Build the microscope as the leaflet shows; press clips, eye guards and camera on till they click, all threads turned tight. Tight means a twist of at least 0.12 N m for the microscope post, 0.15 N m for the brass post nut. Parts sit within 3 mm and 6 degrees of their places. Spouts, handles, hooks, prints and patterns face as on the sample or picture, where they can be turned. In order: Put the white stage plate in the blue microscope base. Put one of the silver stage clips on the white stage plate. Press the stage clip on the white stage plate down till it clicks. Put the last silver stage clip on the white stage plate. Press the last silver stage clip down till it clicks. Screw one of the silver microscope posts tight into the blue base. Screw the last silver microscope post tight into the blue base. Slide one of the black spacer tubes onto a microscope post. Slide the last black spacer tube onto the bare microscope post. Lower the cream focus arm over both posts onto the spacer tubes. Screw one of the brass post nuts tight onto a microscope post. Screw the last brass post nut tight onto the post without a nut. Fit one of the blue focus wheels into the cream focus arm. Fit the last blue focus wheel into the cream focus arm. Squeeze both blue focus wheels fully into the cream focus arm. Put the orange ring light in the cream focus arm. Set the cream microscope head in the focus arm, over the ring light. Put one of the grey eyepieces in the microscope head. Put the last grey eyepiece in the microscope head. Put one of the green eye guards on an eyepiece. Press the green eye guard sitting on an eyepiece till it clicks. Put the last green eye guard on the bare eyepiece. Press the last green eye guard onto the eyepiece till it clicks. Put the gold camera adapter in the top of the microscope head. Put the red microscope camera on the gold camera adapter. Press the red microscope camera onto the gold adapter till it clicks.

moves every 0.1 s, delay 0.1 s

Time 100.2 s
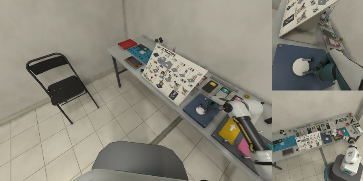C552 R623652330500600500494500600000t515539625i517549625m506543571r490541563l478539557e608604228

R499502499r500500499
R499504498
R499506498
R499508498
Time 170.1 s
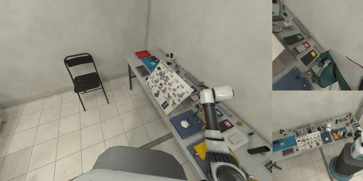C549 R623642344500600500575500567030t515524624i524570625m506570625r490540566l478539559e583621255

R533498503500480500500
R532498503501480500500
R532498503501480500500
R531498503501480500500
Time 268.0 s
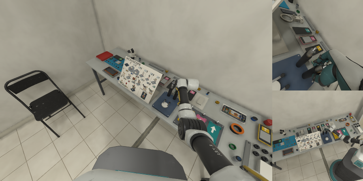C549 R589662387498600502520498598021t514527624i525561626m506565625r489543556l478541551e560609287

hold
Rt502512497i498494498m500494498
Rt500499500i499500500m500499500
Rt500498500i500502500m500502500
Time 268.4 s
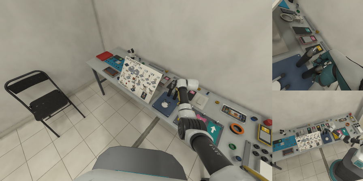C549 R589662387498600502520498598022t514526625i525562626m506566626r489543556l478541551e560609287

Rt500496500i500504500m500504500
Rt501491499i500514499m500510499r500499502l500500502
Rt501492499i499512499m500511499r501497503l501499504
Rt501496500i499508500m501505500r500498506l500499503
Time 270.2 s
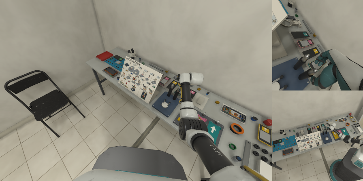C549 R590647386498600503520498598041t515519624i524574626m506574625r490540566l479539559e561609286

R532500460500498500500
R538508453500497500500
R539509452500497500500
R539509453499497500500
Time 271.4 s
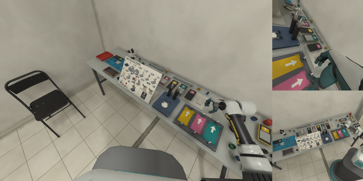C549 R633655336498600502509498600041t515519624i524574626m506574625r490540566l479539559e608605233

R533508460499498499500
R525505469500498499500
R517503478
R509501488500499500500
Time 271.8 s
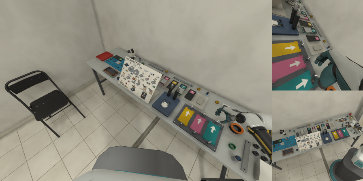C549 R644658323499600501507499600040t515519624i524574626m506574625r490540566l479539559e616594225

hold
hold
hold
hold
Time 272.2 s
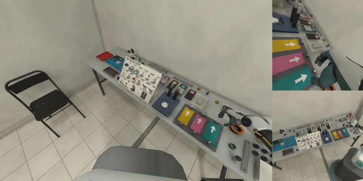C549 R646659320499600501506499600040t515519624i524574626m506574625r490540566l479539559e618590223

hold
hold
R499499500
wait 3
B502500501
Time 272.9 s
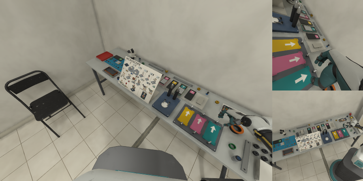C549 R646659320499600501506499600040t515519624i524574626m506574625r490540566l479539559e617591223

B505500505
R498499501 B510501510
B516502516
B522502521
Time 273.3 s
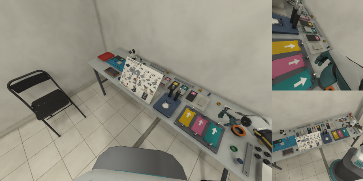C549 R646659321499600502506498600040t515519624i524574626m506574625r490540566l479539559e617591225

B527503526
B532504531
B537505535
B541505539
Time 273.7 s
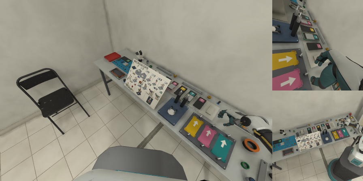C549 R646659321499600502506499600040t515519624i524574626m506574625r490540566l479539559e617591224

B544506543
B547507546
B549507549
B552507551
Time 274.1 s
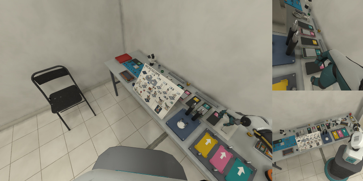C549 R646659320499600501506499600040t515519624i524574626m506574625r490540566l479539559e617591223

B554508553
B555508553
B555508554
B555508554
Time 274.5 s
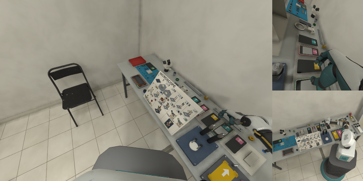C549 R646659320499600501506499600040t515519624i524574626m506574625r490540566l479539559e617591223

B553508552
B553508552
B551507550
B548507547
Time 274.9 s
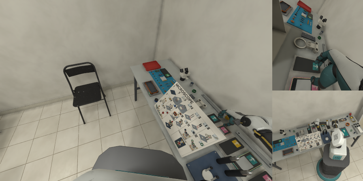C549 R646659320499600501506499600040t515519624i524574626m506574625r490540566l479539559e617591223

B545506544
B542506541
B538505538
B534504533
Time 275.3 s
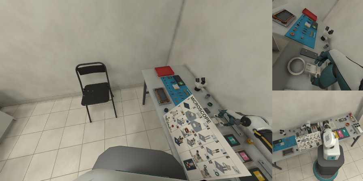C549 R646660320499600501506499600040t515519624i524574626m506574625r490540566l479539559e617591222

B529503528
B524503523
B518502518
B513501512
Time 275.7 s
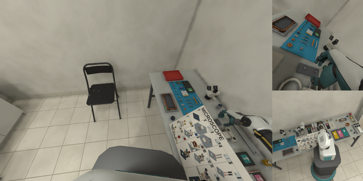C550 R646660319499600501506499600040t515519624i524574626m506574625r490540566l479539559e617591222

B507501507
hold
hold
hold
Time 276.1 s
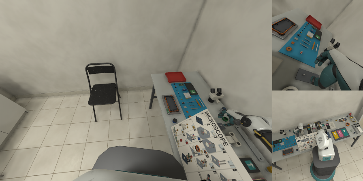C549 R646659320499600501506499600040t515519624i524574626m506574625r490540566l479539559e617591222

hold
hold
hold
R504506490500498500500t500492500i500508500m500509500
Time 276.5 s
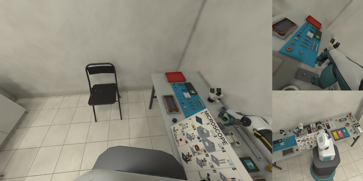C549 R646659320499600501506499600040t515519624i524574626m506574625r490540566l479539559e617591223

R509513479500496500500
R515521466499494499500m500507500
R518524462500493499500
R518525462500492499500
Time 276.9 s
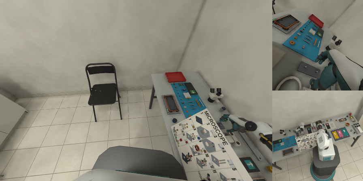C549 R652667310500600501499499600056t515511624i524582626m507583625r490540566l479539559e619586220

R516522467500493500500
R511516475499494499500
R507511482499496499500
R503505490
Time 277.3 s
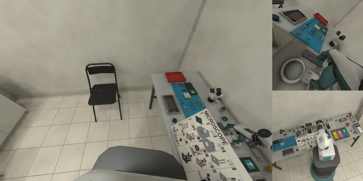C549 R657674299500600501491499600056t515511624i524582626m507583625r490540566l479539559e619586219

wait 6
R498498500
hold
R498498500
hold
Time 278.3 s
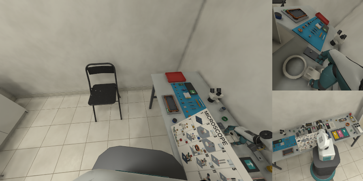C549 R657675298500600500490500600056t515511624i524582626m507583625r490540566l479539559e619586219

hold
R499507500
R498516500
R497524500
R497524500
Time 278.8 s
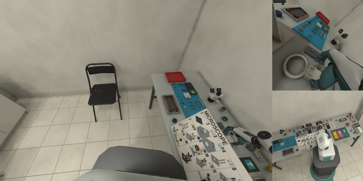C549 R657679298500600500490500600056t515511624i524582626m507583625r490540566l479539559e618590220

R498523500500500500500
R498520500
R498512500
hold
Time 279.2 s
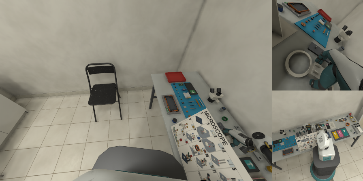C549 R657689298500600500490500600057t515511624i524582626m507583625r490540566l479539559e612600226

hold
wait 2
Rt500506500i500495500m500495500
hold
Ri500495500m500495500
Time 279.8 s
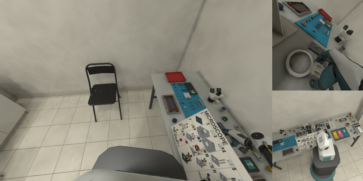C549 R657689298500600500490500600052t515513624i524580626m506581626r490540566l479539559e612600226

Rt500504500i500494500m500495500
Rt500504500i500494500m500495500
Ri500494500m500495500
Rt500499500i500498499m500499499
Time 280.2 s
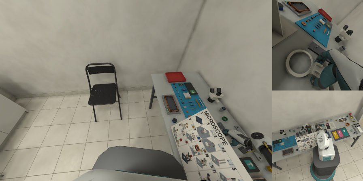C549 R657689298500600500490500600042t515518624i524575626m506575626r490540566l479539559e612600226

Rt502519496i499490497m499491497r500500499l500500499
Rt504538487i498481494m499482493r500500497l501500497
Rt506551477i497473491m499476490
Rt506549478i497474492r500500497
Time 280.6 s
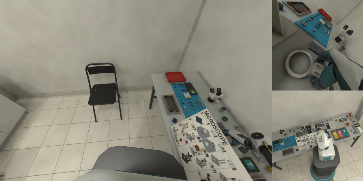C549 R657689298500600500490500600038t515520624i524573625m506573625r490540564l479539558e612600226

Rt506549477i497472491m499475490r500500497l501501497
hold
Ri496472491r500500497
Rr500500497l500500498
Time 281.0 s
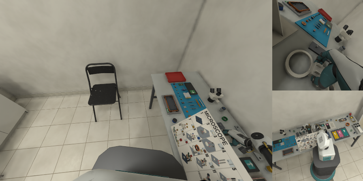C549 R657689298500600500490500600037t515521624i525572625m506573625r490540561l479540554e612600226

hold
R499495500
R499489500r500501498l500501498
R499480500
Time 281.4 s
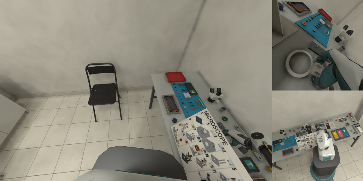C549 R657689298500600500490500600037t515521624i523573625m506573625r490540559l479540553e612600226

R499469500
R496461504500500500500r499501499l500501499
R492454511500498500500
R486454521500497500500
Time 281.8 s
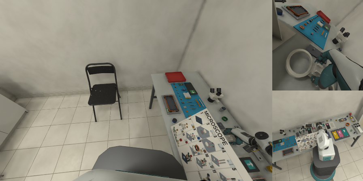C549 R656678299500600500490500600037t515521624i523573625m506573625r490541557l478541551e618588220

R483456530500495500500r500502499
R480459535500494500500
R479459537500494500500
R479460536500494500500
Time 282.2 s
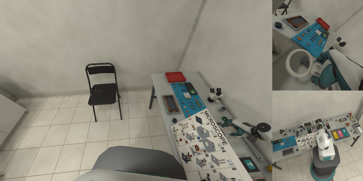C549 R650663310499600500483500599037t515521624i523573625m506573625r490543556l478542551e621581222

R479459537500494499500
R479460537500494499500
R478460537500494500500
R480462535500494500500
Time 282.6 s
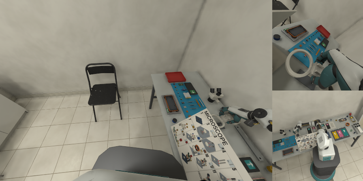C549 R643648324500600500476500597037t515521624i523573625m506573625r490543556l478542551e619587229

R481464532501495500500
R485470526501496499500
R488476519501497499500
R492484512500498500500
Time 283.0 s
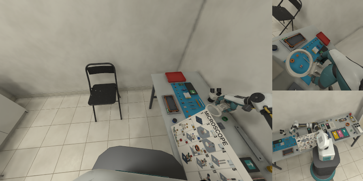C549 R637636335500600500470500595037t515521624i523573625m506573625r490543556l478542551e616593239

R495491505500499500500
hold
hold
hold
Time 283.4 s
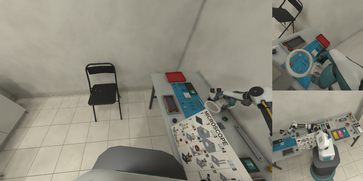C549 R635634338500600500468500595037t515521624i523573625m506573625r490543556l478542551e615594242

hold
R499497498
hold
hold
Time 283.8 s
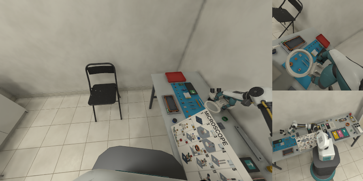C549 R635634337499600500468500595037t515521624i523573625m506573625r490543556l478542551e615594242

hold
hold
B495500497
B486501491
B475502483
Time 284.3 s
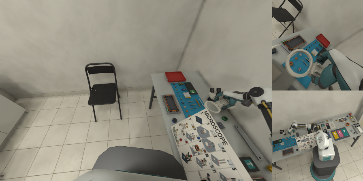C550 R635635336499600499468500595037t515521624i523573625m506573625r490543556l478542551e615593239

B464502476
B455503470
B447504465
Rt505549477 B441504460
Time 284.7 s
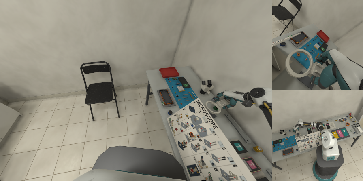C550 R635634336500600500468500595037t515521624i523573625m506573625r490543556l478542551e615592239

B436505456
R498497500 B432506454
B429506452
B428506451
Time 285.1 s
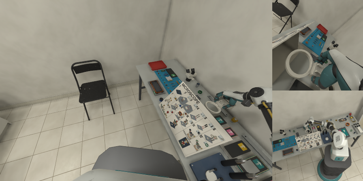C550 R635635337499600500468500595037t514521624i523573625m506573625r490543556l478542551e615593246

B430506452
B432506454
B436505456
B442505460
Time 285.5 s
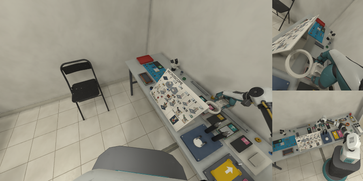C549 R635634338499600500468500595037t514521624i523573625m506573625r490543556l478542551e615593242

B449504465
B457503471
B466502477
B476501484
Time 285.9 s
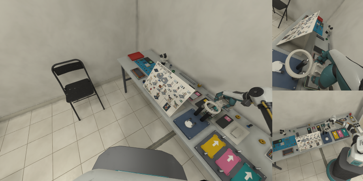C549 R635634338500600500469500595037t514521624i523573625m506573625r490543556l478542551e615594243

B487501491
hold
hold
hold
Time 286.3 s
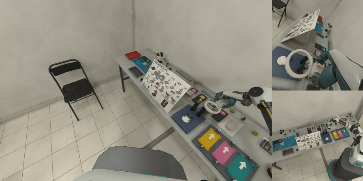C549 R635634338499600500469500595037t514521624i523573625m506573625r490543556l478542551e615594242

hold
hold
hold
hold
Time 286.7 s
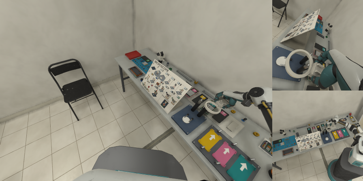C549 R635634337499600500468500595037t514521624i523573625m506573625r490543556l478542551e615593241

hold
hold
R485497502501496498500
R471497505502492497500
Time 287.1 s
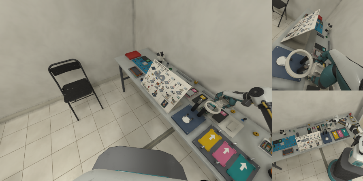C549 R634634337500600500467500595037t513521624i523573625m506573625r490543556l478542551e615594241

R456497508502488496500
R451498509503486496500
R454503509503487496500
R463509507502489497500
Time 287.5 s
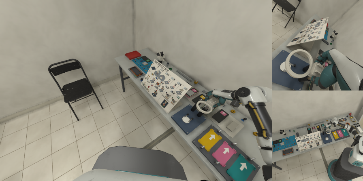C549 R618635341505600504452499588037t513521624i523573625m506573625r490543556l478542551e610601243

R478514503501494498500
R489514501501497499500t507549476
R497510499
hold
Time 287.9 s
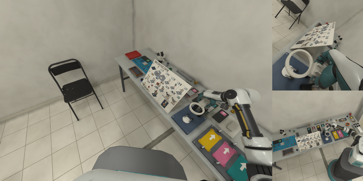C549 R612641342506600505447499585037t514521624i523573625m506573625r490543556l478542551e605606244

hold
hold
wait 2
R499497498501503500500
R500498497501507500500
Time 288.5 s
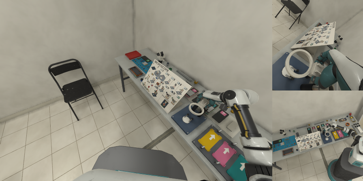C549 R612641342506600505447499585037t514521624i523573625m506573625r490543556l478542551e605607244

R501499496501509500500
R500500497
R499501498500502499500
R499501500
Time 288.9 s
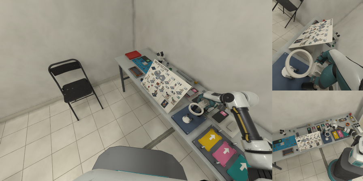C549 R613642341506600505455498589037t514521624i523573625m506573625r490543556l478542551e605607241

R499501500
R499501500
R498502499
R499502499
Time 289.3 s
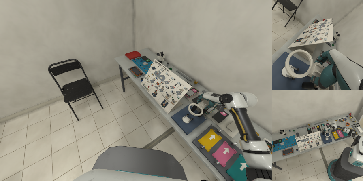C549 R613644341506600505455498589037t514521624i523573625m506573625r490543556l478542551e604608241

R499503499
R499503499
R499503499
R499503499
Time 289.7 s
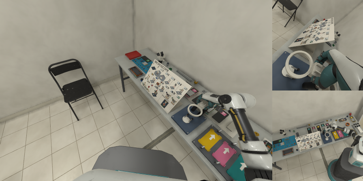C549 R613646341507600506455498589037t514521624i523573625m506573625r490543556l478542551e604608242

R499503499
R499504499
R499504499
R500504499
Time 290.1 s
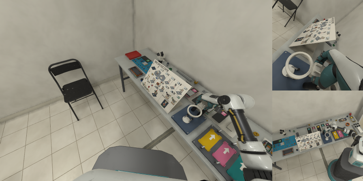C549 R613647341507600506454498589037t513521624i523572625m506573625r490543556l478542551e604609241

R499502500t510549477m499474489
R499501500
R499501499
hold
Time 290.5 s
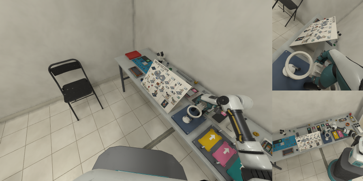C549 R613649341507600505454498589037t512521624i523573625m505574625r490543556l478542551e603610242

hold
R499497499500500500500
hold
hold
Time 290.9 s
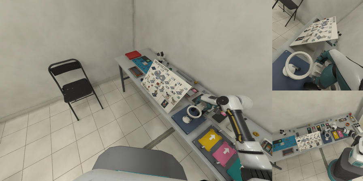C549 R613649341507600506454498589037t512521624i523573625m505574625r490543556l478542551e603610242

hold
R499498499500501500500t511549476
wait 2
R500499499500501501500
R500501499500502501500
